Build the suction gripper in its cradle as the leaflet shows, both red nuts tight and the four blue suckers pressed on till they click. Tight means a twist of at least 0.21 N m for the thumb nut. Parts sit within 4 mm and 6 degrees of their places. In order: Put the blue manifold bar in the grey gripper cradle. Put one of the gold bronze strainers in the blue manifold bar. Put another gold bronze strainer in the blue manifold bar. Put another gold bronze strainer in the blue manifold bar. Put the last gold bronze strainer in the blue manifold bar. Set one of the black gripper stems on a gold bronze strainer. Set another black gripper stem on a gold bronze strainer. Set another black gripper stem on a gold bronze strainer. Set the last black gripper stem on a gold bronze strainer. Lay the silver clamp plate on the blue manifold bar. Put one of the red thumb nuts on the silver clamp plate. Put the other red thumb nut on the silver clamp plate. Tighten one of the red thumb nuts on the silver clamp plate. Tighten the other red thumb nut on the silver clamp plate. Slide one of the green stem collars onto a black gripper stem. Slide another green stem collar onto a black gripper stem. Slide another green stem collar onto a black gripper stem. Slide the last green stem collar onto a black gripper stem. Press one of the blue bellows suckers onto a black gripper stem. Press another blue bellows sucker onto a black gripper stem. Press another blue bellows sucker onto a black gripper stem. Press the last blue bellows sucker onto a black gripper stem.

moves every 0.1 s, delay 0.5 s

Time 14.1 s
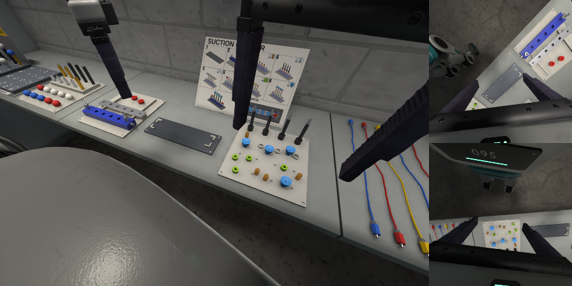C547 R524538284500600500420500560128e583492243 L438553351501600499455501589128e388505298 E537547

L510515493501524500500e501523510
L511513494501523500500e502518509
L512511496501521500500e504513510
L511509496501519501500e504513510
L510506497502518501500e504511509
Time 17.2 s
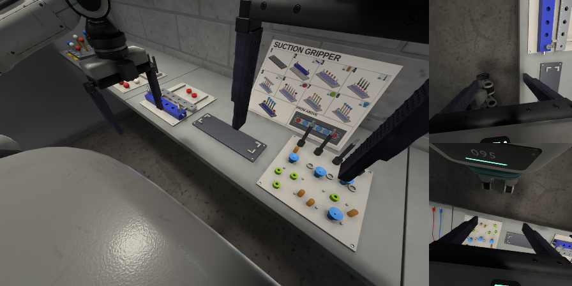C547 R524538284500600500420500560128e584492240 L447573341500600500560500580128e388531308 E537547

B499500583
B499500583
R499500500 B500500582
B500500581
L500500500 B500500580
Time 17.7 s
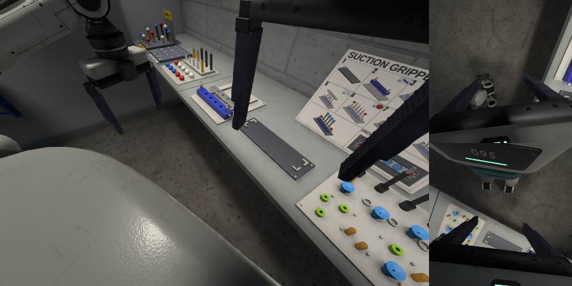C547 R524538284500600500420500560128e584492240 L447573341500600500560500580128e389531309 E537547

B500500579
B500500576
B500500572
B500500568
B500500564
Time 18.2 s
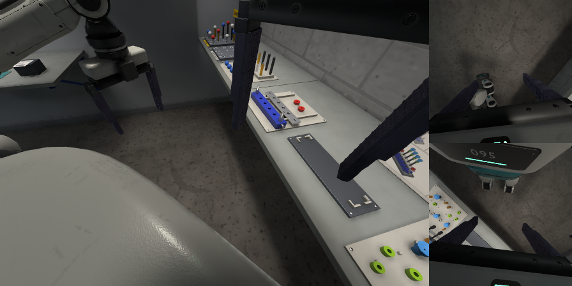C547 R524538284500600500420500560128e583492240 L447573341500600500560500580128e388531309 E537547

R501500500 B500500559
B500500553
L501500500 B500500548
B500500542
B500500536
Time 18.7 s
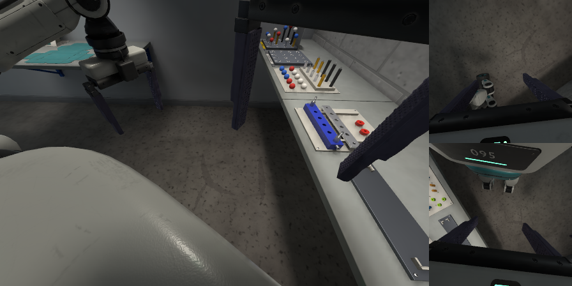C547 R524538284500600500420500560128e583492241 L447573341500600500560500580128e388531308 E537547

B500500529
L501500501 B500500522
B500500515
R501500500 L501500500 B500500508
B503500502
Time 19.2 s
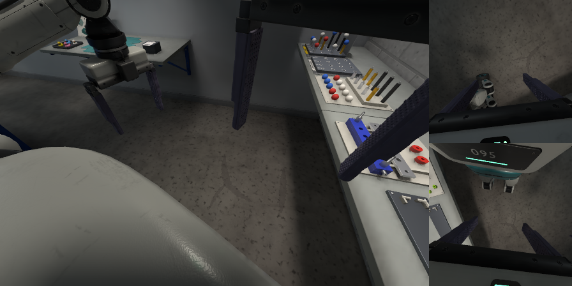C547 R524538284500600500420500560128e583492242 L447573341500600500560500580128e387531307 E537547

B511500499
B522500499
B534500500
B544500500
B552500499
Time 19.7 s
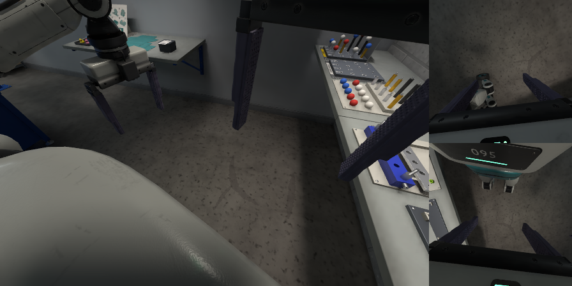C547 R524538284500600500420500560128e583492243 L447573342500600500560500580128e386531306 E537547

B558500499
B562500500
R500500500 B564500500
B564500499
B561500499
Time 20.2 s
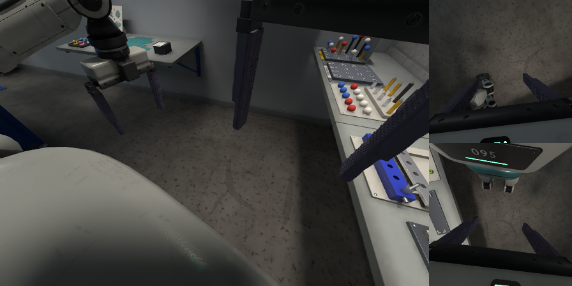C547 R524538284500600500420500560128e582492241 L447573342500600500560500580128e384531304 E537547

B556500499
B549500499
B540500500
B529500500
B518500500
